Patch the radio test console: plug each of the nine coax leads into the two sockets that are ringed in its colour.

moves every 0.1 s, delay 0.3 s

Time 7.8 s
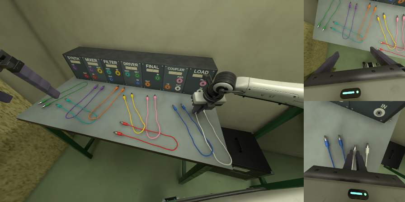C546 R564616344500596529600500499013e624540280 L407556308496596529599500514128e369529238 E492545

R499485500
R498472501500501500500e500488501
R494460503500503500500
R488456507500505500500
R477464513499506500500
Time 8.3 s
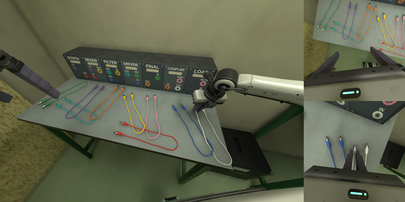C546 R563612344500596529600500498013e624540280 L407556308496596529599500514128e369529238 E492545

R467477519499506500500
R462496525500506500500
R464511531501505500500
R474520536501505500500e465505525
R484523539501505500500e468506520
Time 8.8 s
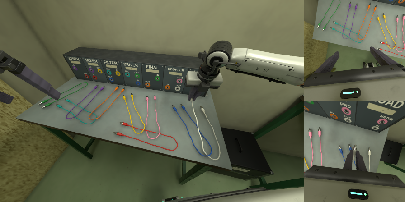C546 R552595351503596528599500488013e615533290 L407557308496596529599500514128e369529238 E492545

R494522536501505500500
R501519529501504500500
R504513521 L500500500
R504509514
R501504507
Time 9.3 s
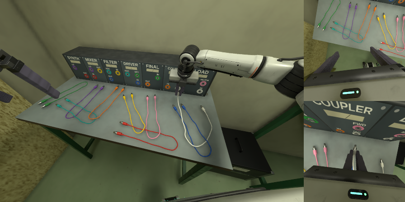C546 R541605369507596527598499478013e596535303 L407556308496596529599500514128e369529238 E492545

R501502502
hold
hold
hold
R501500509500500501500
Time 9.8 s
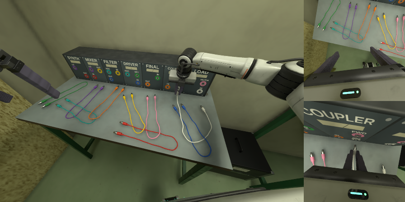C546 R542608375507596528598500478013e593537305 L407556308496596529599500514128e369529238 E492545

R503501518
R504501519
R504501517501499500500
R504500518
R505500522
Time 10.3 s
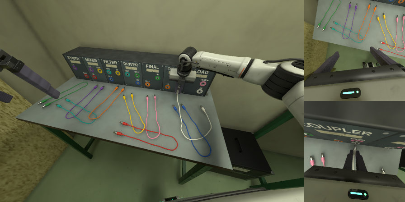C546 R543608379506596528598501478013e591538305 L407556308496596529599500514128e369529238 E492545

R505499519
R503499514
R502500506
R500500499
R500499498
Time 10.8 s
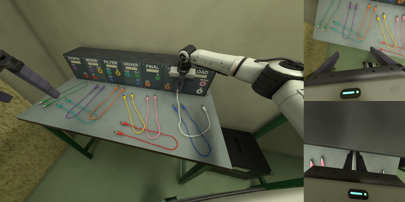C545 R544609384505597524598500479013e585539308 L407556309496596529599500514128e369529239 E492545

R499499498
hold
hold
R500500500
hold
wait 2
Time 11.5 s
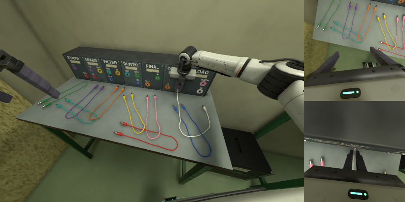C546 R544608383506596529598501479013e588538306 L407556308496596529599500514128e369529238 E492545

R500500499500500500517
hold
hold
hold
R500499500
R500490496
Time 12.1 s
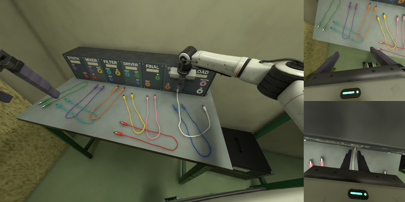C546 R544609383506596529598501479030e588538306 L407556308496596529599500514128e369529238 E492545

R500478490
R505467481500498500500
R512462475500495500500
R523467470499494500500
R532476468499494500500
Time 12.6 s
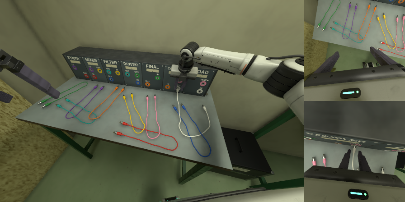C546 R544602380505596529598501479030e591536306 L407556308496596529599500514128e369529238 E492545

R538487467499494500500
R542495468499494500500
R543505469499494499500
R542514471499494499500
R535527475499494500500
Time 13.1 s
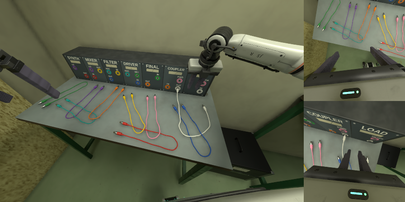C546 R560588363502595530600501490030e611531294 L407556308496596529599500514128e369529238 E492545

R527537481499494500500
R517539489499495500500
R507534495500496500500
R502528498
R500523499
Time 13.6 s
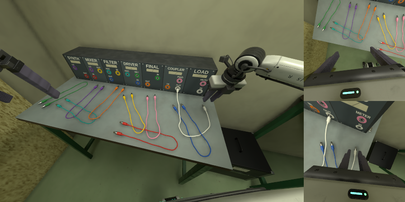C546 R579601350499596529600500502030e628536274 L407556308496596529599500514128e369529238 E492545

R500519500
R500515500
R500509500
hold
hold
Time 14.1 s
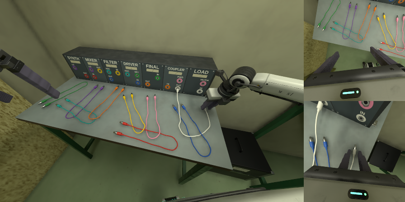C546 R580615349498596529600500504030e629540272 L407556308496596529599500514128e369529238 E492545

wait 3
R500499501
hold
R500500501
hold
hold
R500500500500500500470
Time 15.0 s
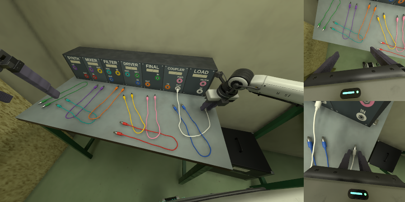C546 R580616349499596529600500504030e629540273 L407556308496596529599500514128e369529238 E492545

hold
hold
hold
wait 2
R500495500
R500484500e501492500
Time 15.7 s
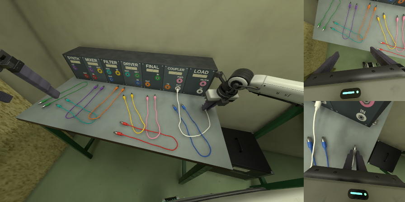C546 R580616349499596529600500504013e629540273 L407556308496596529599500514128e369529238 E492545

R499470500500503500500
R498458502500508500500
R495461509499511500500
R490484522499512500500
R489506531500511499500
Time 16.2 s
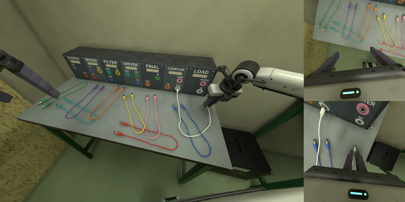C546 R580607350499595530600500501013e629538273 L407556308496596529599500514128e369529238 E492545

R495518531500510499500
R501519527501507500500
R503515520
R503510513501501500500
R502505506
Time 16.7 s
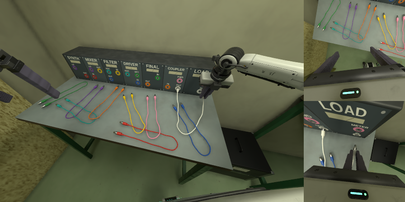C546 R576605364506596528598500479013e619537286 L407556308496596529599500514128e369529238 E492545

hold
hold
R502499507
R504499515501500500500
R504500517
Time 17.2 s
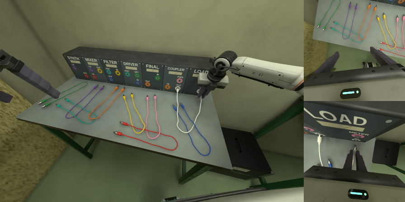C546 R577608367506596528598500478013e617538288 L407556308496596529599500514128e369529238 E492545

R504500516
R504499517
R505499519
R505499516
R504498512
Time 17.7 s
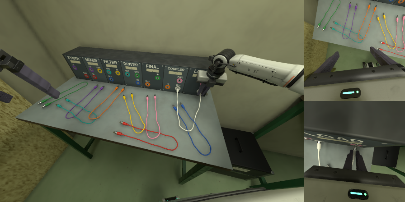C546 R579608374506596528598500479013e614539291 L407556308496596529599500514128e369529238 E492545

R502498505
R501498498
R500498496
hold
hold
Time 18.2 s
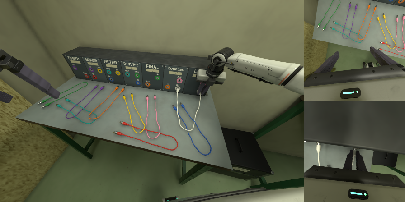C546 R579608375506596527598500478013e612539293 L407556308496596529599500514128e369529238 E492545

R500499499500500500500
hold
R500499499
hold
R500500500
hold
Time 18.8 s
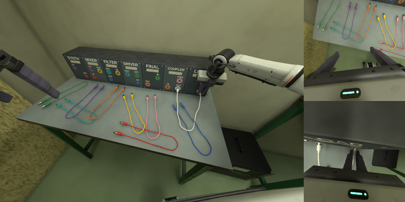C546 R579608375506595530598500478013e614539291 L407556308496596529599500514128e369529238 E492545

hold
hold
R500500500500500500517
hold
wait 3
R499493495
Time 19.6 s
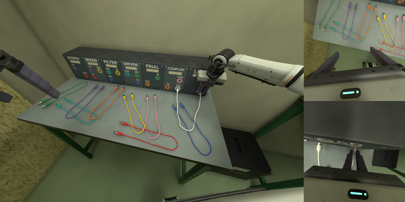C546 R579608375506595530598500478025e614539291 L407556308496596529599500514128e369529238 E492545

R498483489
R496474481499495500500
R492470473499488500500
R489472465500483500500
R488477460500482500500
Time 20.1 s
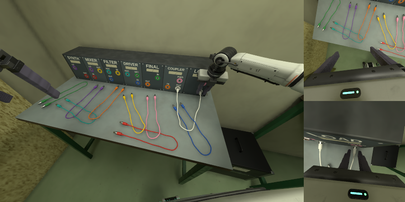C546 R578605373506595530598500478030e615538290 L407556308496596529599500514128e369529238 E492545

R487483456499482500500
R486488455499482500500
R486492454499482500500
R487495454499482500500
R488497459499484501500
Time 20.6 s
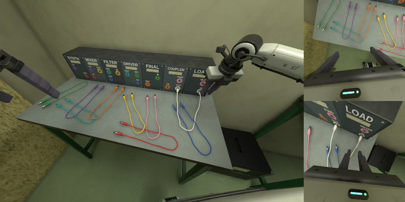C546 R573591354498595531600500508030e625534278 L407556308496596529599500514128e369529238 E492545

R490499468499487501500
R493501480499492500500
R497501492
hold
R500500500
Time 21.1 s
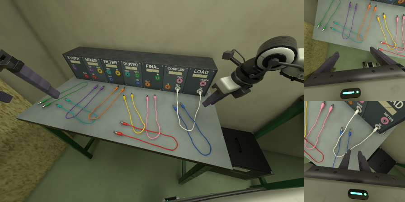C546 R566588331488595529593500537030e632535266 L407556308496596529599500514128e369529238 E492545

hold
B500500502
B501500508
B502500516
B503500525
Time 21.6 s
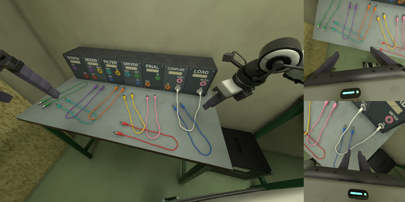C546 R565588329488595528592500540030e633535265 L407556308496596529599500514128e369529238 E492545

L499500500 B504500533
L499500499 B505500540
R499500501 B506500547
B507500553
B507501559
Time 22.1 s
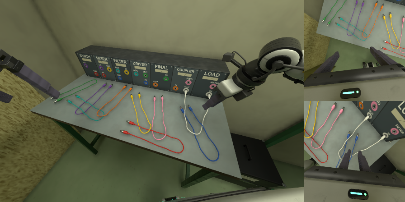C546 R565588329488595528592500540030e633535265 L407556308496596529599500514128e369529238 E492545

L499500500500499500500 B507501564
R499500499500499500500 B508501569
B509500573
R500500501 B509500576
B510501578
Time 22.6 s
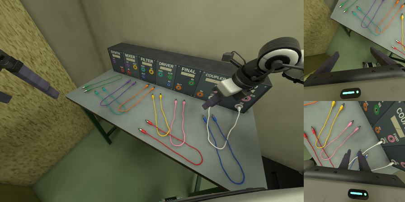C546 R565588329488595527592500540030e634535262 L407556308496596529599500515128e369529241 E492545

L500500499 B510501580
B510501580
B509501580
B509501579
B509500578
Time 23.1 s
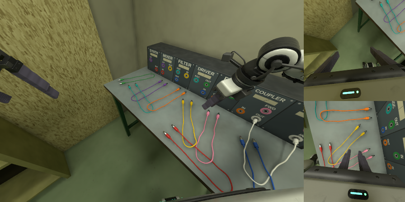C546 R565588329488595527591500540030e634535261 L407556308496596529599500515128e370529241 E492545

B509500575
B509501571
B509501567
B508500563
B507500557
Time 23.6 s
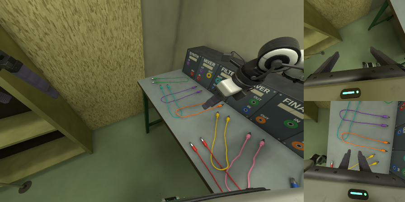C546 R565588329488595527591500540030e634535262 L407556308496596529599500515128e369529241 E492545

R501500499 B506500551
B505500544
B504500537
L501500501 B503501529
B503500522
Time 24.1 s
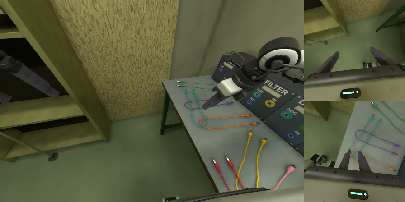C546 R565588329488595527591500540030e633535263 L407556308496596529599500515128e369529240 E492545

R501500500500501500500 B502500514
L501500500500501500500
R501500499 B505500493
B515500479
L501501503 B528499464
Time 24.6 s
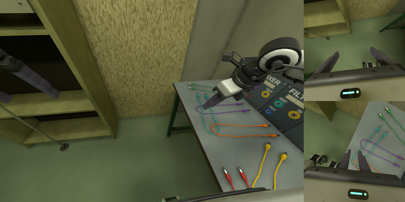C546 R565588329488595527592500540030e633535265 L407556308496596529599500515128e369529238 E492545

B538498451
R501501501 L501501503 B545498441
B550497435
R501500500 B552497432
B551497432
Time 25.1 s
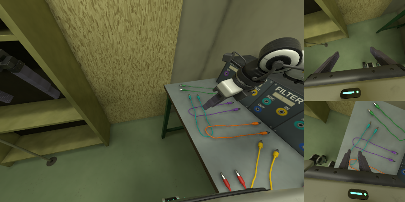C546 R566588329488595528592500540030e632535266 L407556309496596529599500514128e369529232 E492545

B547497437
B541497445
B533498457
B522499471
R499499499 L499499498 B510500486
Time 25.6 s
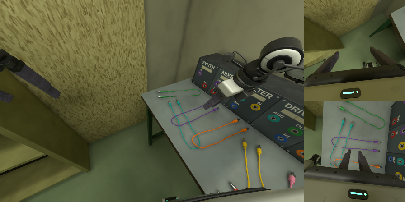C546 R566588329488595527592500540030e633535265 L407556309496596529599500514128e369529238 E492545

R498499499 B501500494
L499499497 B499500491
B499500481
B500500471
R501500500 L501500501 B501500462
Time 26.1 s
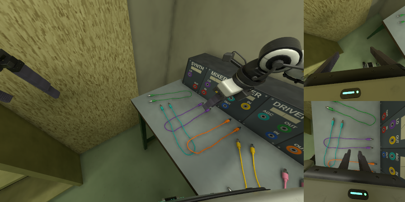C546 R565588329488595527592500540030e633535266 L407556309496596529599500514128e369529238 E492545

B501500453
R501500500 L501500501 B500500446
B500500440
B500501434
B500501429
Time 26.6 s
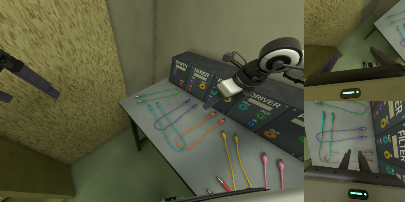C546 R566588329488595527592500540030e632535268 L407556309496596529599500514128e368529235 E492545

R500500499 L500500500 B500500426
R501500499 B500499423
B500500421
B500500421
L500500500 B500500422
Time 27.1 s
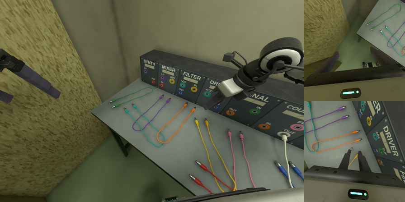C546 R566588329488595527592500540030e631535269 L407556309496596529599500514128e368529234 E492545

B500500424
B500500426
B500500430
L499500500 B500500435
B500500441
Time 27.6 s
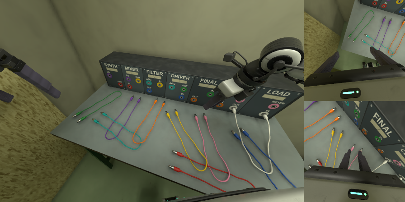C546 R566588329488595527592500540030e631535268 L407556309496596529599500514128e368529235 E492545

B500500448
R499500500 B500500456
L499500499 B500500464
R499500501 B500500472
B500500481
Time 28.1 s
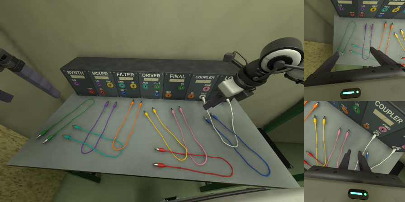C546 R566588329488595527592500540030e632535267 L407556309496596529599500514128e368529236 E492545

B500500491
R499500500 L499500499
hold
hold
hold
